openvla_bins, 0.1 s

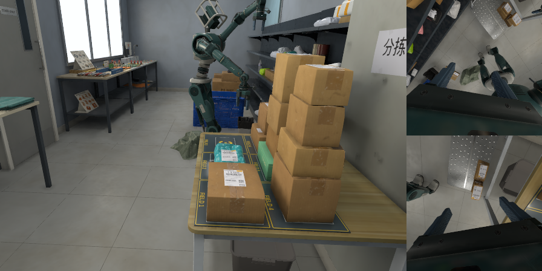R 286 -212 1934, -2 94 34, 45 32 -84, 110. L 466 -901 2240, -4 93 36, -86 15 -48, 84. Base. Camera 1307, 3 -94 -34

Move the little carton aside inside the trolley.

128 128 128 128 128 128 255 128 128 128 128 128 128 196 149 141 121
